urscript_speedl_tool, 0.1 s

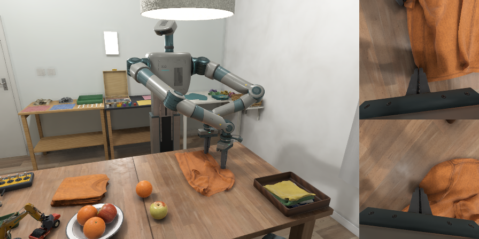R 268 696 1185, -3 100 -3, -61 -4 -79, 3. L 187 698 1385, -4 100 -2, -96 -4 -29, 3. Base. Camera 712, 0 32 95, 100 0 0

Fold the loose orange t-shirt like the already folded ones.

speedl(in_tool([0.000, 0.006, 0.000, 0.00, 0.00, 0.00]), a=5) # right
rq_move(255) # right
speedl(in_tool([0.000, 0.000, 0.000, 0.00, 0.00, 0.00]), a=5) # left
rq_move(243) # left
set_base([0.000, 0.000, 0.00])
